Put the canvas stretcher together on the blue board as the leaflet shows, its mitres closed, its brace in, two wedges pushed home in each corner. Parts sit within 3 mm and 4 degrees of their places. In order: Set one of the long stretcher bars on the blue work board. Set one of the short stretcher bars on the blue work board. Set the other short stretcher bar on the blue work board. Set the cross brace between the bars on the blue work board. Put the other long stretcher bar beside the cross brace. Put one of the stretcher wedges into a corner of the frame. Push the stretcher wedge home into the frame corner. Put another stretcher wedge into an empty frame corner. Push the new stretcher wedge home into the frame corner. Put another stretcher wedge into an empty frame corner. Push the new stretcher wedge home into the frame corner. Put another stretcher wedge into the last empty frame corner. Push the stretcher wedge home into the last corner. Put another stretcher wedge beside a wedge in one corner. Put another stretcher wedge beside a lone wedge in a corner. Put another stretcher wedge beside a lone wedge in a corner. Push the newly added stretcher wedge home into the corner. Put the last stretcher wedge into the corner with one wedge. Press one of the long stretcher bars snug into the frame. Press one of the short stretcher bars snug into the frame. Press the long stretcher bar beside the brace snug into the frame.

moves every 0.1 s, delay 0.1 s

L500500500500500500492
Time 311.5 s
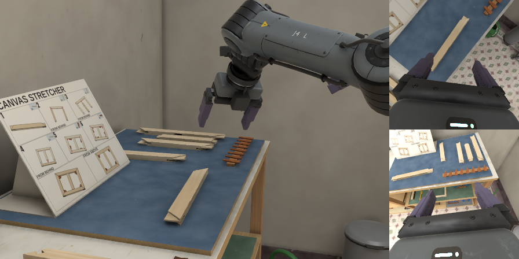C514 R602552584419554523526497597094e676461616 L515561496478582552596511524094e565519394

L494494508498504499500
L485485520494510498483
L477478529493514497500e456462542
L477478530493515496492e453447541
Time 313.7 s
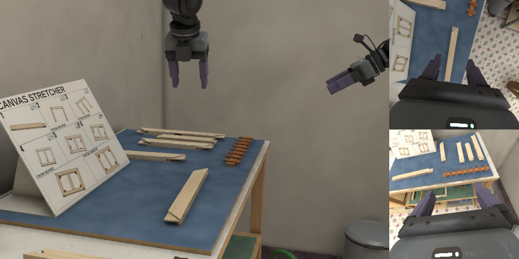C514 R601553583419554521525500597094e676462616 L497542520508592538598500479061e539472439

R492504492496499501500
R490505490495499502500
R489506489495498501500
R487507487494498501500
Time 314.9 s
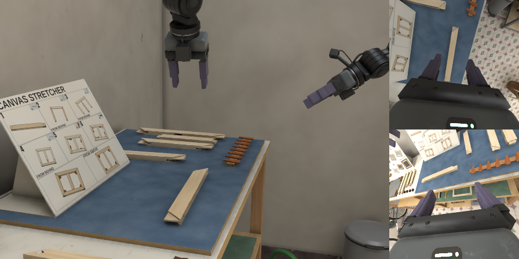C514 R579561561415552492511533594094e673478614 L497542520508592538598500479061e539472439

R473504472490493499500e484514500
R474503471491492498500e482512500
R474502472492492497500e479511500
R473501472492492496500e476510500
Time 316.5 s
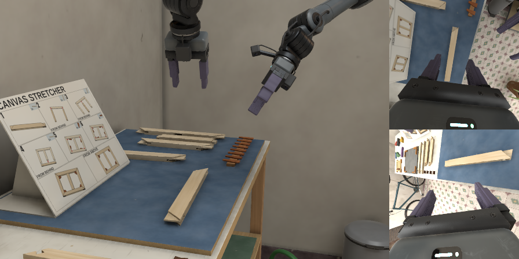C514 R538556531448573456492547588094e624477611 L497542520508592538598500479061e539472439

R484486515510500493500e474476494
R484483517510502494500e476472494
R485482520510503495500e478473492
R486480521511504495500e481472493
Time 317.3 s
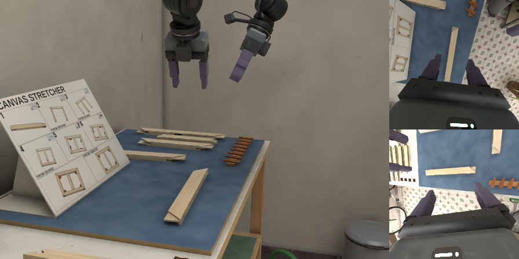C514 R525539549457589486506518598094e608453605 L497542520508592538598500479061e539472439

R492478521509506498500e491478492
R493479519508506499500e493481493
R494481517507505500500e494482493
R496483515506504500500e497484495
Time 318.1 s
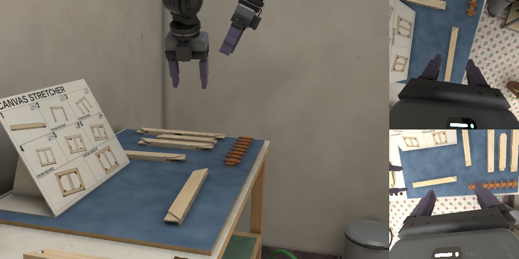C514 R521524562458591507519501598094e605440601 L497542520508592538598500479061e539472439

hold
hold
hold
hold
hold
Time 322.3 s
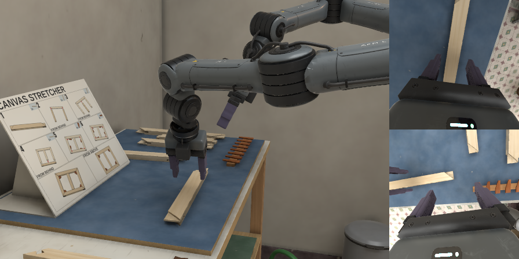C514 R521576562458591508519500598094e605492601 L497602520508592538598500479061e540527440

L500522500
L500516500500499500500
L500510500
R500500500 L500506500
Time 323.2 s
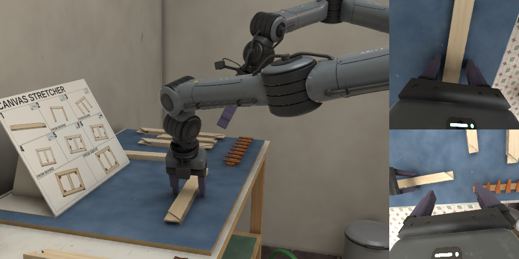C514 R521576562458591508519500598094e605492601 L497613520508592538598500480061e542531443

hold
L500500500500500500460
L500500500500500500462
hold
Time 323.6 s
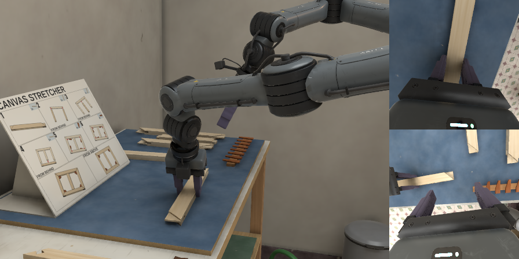C514 R521576562458591508519500598094e605492601 L497613520508592538598500480038e542531443

hold
L500486500
L502472501
L509467502500501500500
L520472503500502500500
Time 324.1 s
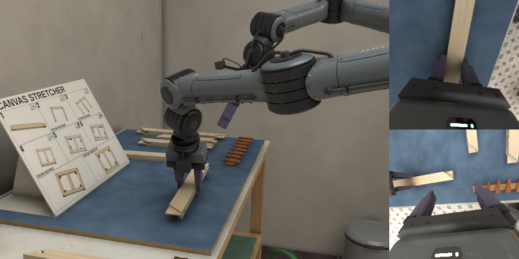C514 R521576562458591508519500598094e605492601 L498605520508592538598500480038e540528439

L534485507500503499500
L544499509500504499500
L543505509
L535505507500503500500
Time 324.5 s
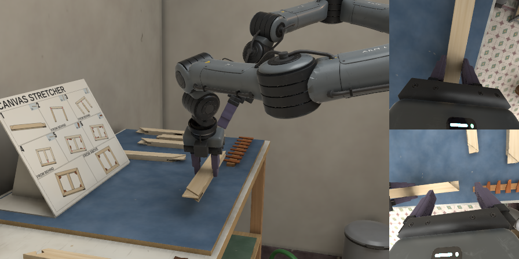C514 R521576562458591508519500598094e605492601 L511600523509592538597500476038e539530433

L524503505
L515502503
L507501501
hold
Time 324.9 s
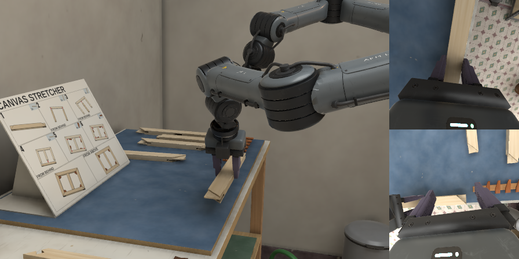C514 R521576563458591508519500598094e605492601 L523602525510592537596500474038e540534430

hold
hold
L499509500501501500500
L499518500
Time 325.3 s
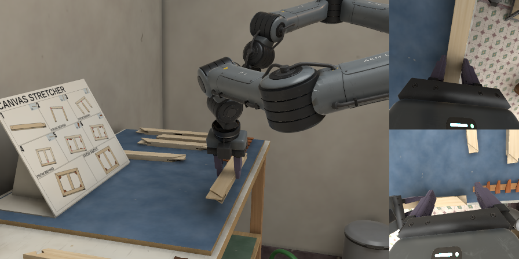C514 R521576562458591508519500598094e605492601 L523602525510592538596500473038e540534430

L500521500
L500518501
L499514500
L499510500
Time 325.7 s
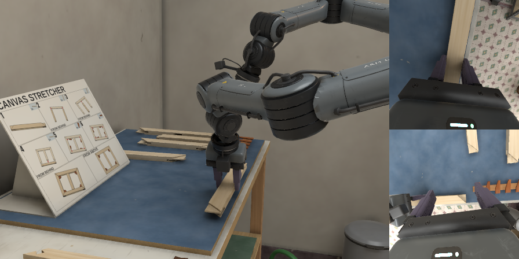C514 R521576563458591508519500598094e605492601 L522611525511592538596500473038e541538431

L500506500
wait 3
L500500500500500500522
hold
hold
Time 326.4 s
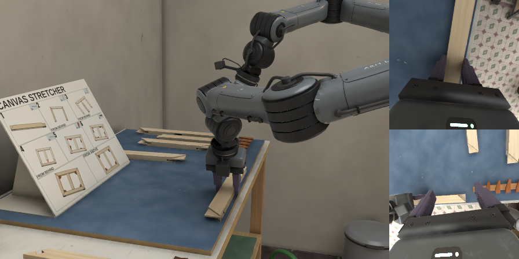C514 R521576562458591508519500598094e605492601 L522613525511592538596500473038e542539431

hold
hold
hold
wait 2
R512502514494513499500 L500485500
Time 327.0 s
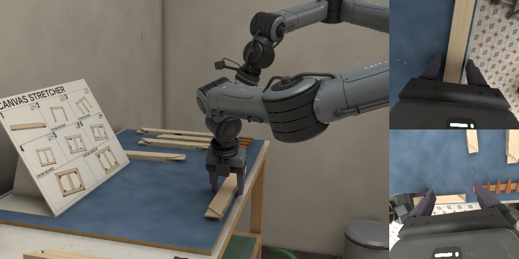C514 R521576562458591508519500598094e605492601 L522613525511592538596500473060e542539431

R524505529489526499496 L499469499500499500500
R528506535487530499500 L497463495499496499500
R528507534487530499494 L494464488498492499500e491478488
R528506532487530499500 L488469475496484500500e489471477
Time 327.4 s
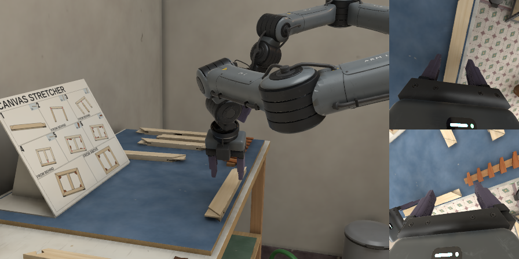C514 R532578576463593508558517580094e618496610 L521598523509592537598499479060e538532428

R527506532488530498500 L482476463495476500500e490469467
R527506533488530498500 L479482456495472499500e493473465
R528506533489530498496 L478485454496470499500e496476465
R528506534489531498500 L478486454497468501500e499478464
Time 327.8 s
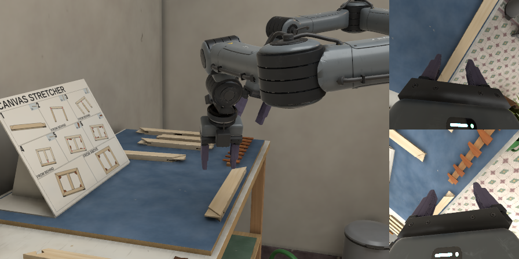C514 R544581591468595506587527541084e632500615 L512589504495595532598499520060e535520412

R527506533490531499500 L478486454498468502500e501481467
R528506533490531498500 L477486455499469502500e503481468
R528505534490531498496 L477486454501469502500
R527505534491531498500 L477486454502469503500
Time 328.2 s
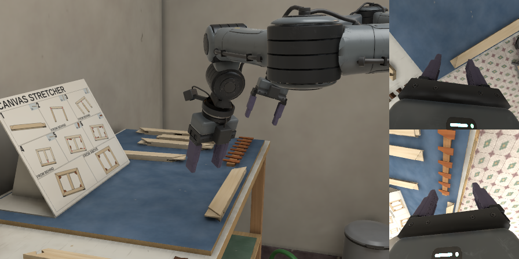C514 R555583604473596505596528498080e642503618 L503584487480595525581502559060e536513401

R528506533492531498500 L478486455503470503500
R527506533492531498500 L480487459504473504500e508481473
R527505533492531498496 L483489466504477504500e508482477
R527505534493531498500 L488492476503484503500e506492485
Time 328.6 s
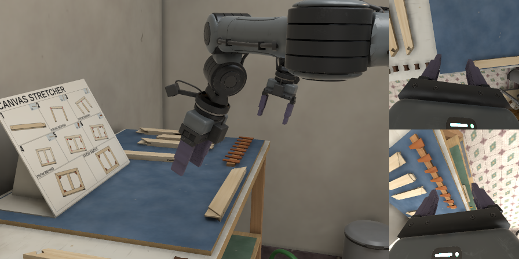C514 R567585618477597504584522450076e654506619 L494578468465592518549501587060e539508387

R528506534493531497500 L493496486502490501500e504498491
R528506533493532497500 L497498494
R527504533494532498496 L498498498500499501500
R528505534495532497500
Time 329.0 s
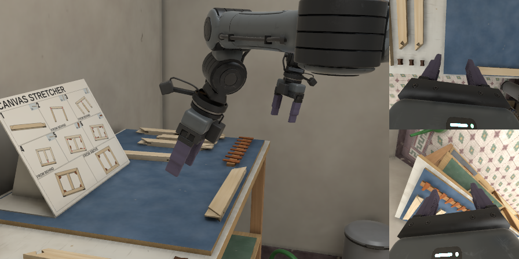C514 R581588635483599503545510412072e663508618 L491576462461591516537499593060e541506382

R528505534495532497500
R527506533495531497500
R528506533496532497496 L500500501
R527505533497532497500
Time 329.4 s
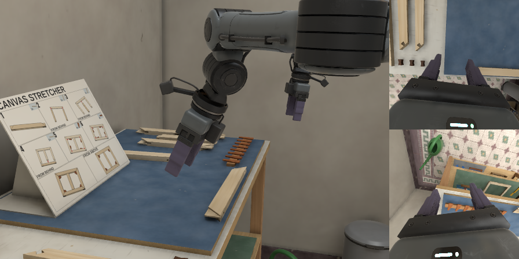C514 R592590648489599502504503400068e665509618 L491576462461591516537500593060e541506382

R527505533497532497500
R527506533497532497500
R528505534497532497496
R528505533498532497500
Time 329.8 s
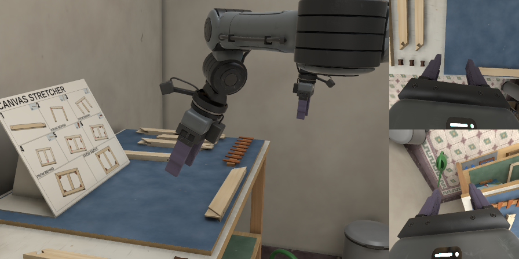C514 R604592663494600501456498410064e665510618 L491576462461591516537500593060e541506382

R527505532499531497500e488498501
R524505529499528497500e484497502
R519504525500524497500e482499501
R513502518500517498500e485500501
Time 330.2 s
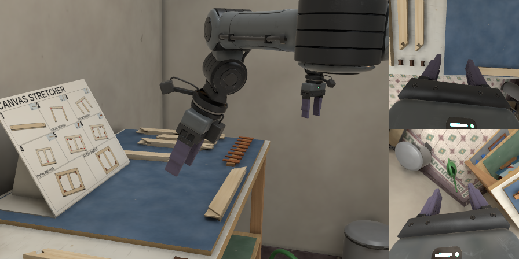C514 R617595677499600500418499442064e657509619 L491576462461591516537500593060e541506382

R509501511500510499497
R504500505501504499497
R502501501500501499497
R500501500500500500497
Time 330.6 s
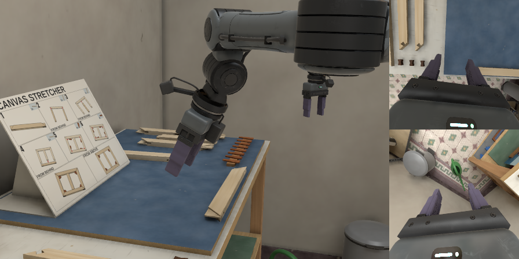C514 R619595680500600500413500450064e655509619 L491576462461591516537500593060e541506382

hold
hold
hold
B500499503
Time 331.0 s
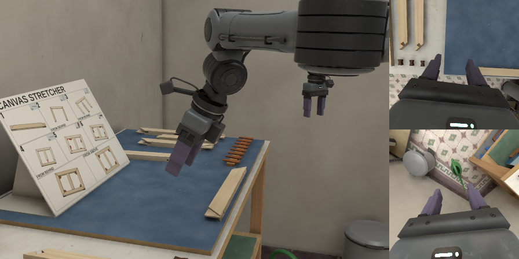C514 R619595680500600500413500450061e655509619 L491576462461591516537500593060e541506382

B500497510
B499494522
L500500500 B499491533
B498487544
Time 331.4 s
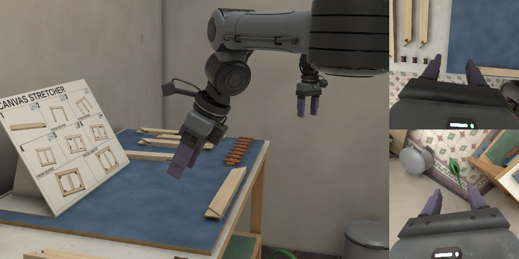C514 R607595680500600500417500445061e646509621 L493576455460591513531500595060e548506378

B498485553
R500499500 B498483561
B499481567
B499479572
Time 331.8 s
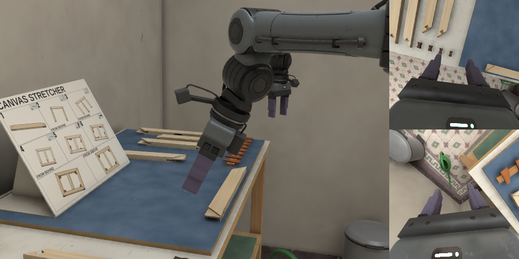C514 R572595677500600500428500431061e622509626 L501576434458591506513500599060e569506369

B498478575
B498478577
B498478576
B498479574
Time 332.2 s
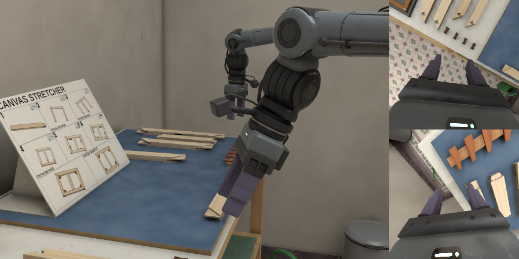C514 R530595663500600500446500416061e590509625 L517576411458591496490500599060e598506363

B498480570
B499482565
B499484557
B499486548
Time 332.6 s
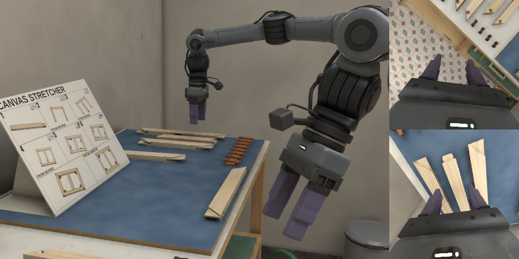C514 R500595646500600501462501407061e568509620 L532576396459591489472500596060e618506363

B498489539
B499492529
B499495518
hold
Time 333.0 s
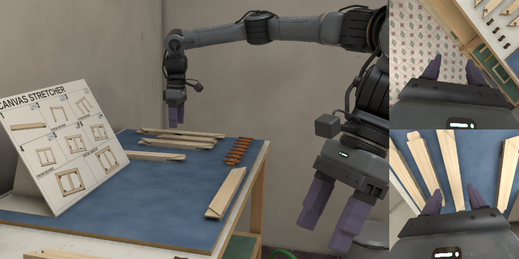C514 R482595633500600501473501404061e551509614 L543576388461591484461500592060e635506365

hold
hold
hold
R500502500
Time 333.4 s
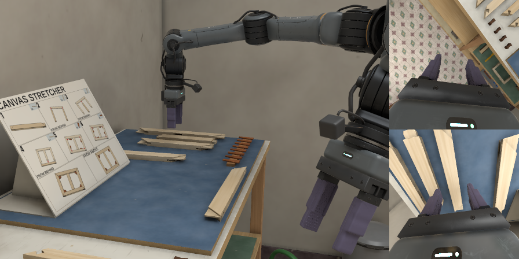C514 R482595633500600500473500404061e551509614 L544576388461591484461500592060e635506365

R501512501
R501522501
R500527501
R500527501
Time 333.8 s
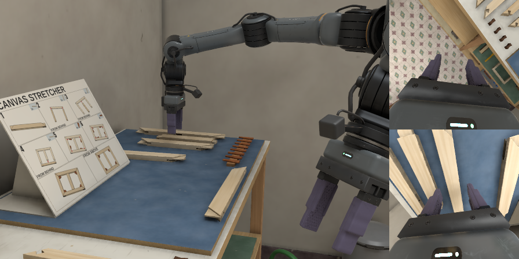C514 R483603633500600500473500404061e550512612 L544576388461591484461500592060e635506365

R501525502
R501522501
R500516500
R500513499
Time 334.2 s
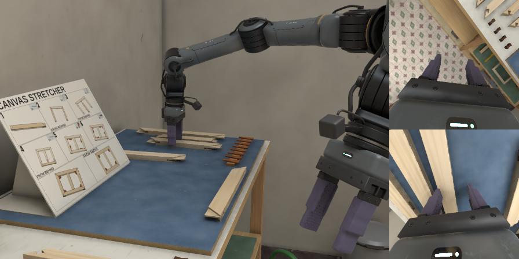C514 R483611634501600501473502404060e548514611 L543576388461591484461500592060e635506365

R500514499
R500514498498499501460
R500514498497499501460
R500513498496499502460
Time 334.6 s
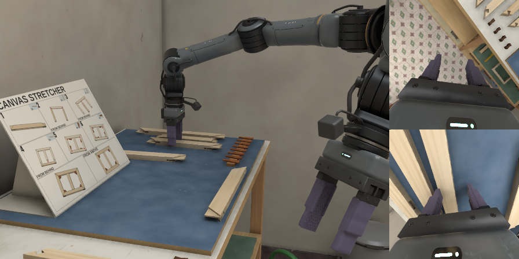C514 R483611634502600503472503404060e548515610 L543576388461591484461500592060e635506365

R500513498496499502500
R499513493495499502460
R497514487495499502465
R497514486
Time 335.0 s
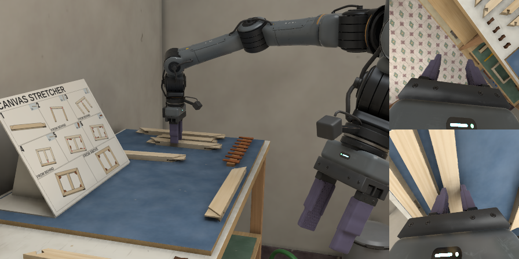C514 R484611637502600504471504404031e548515611 L543576389461591484461499592060e635506366

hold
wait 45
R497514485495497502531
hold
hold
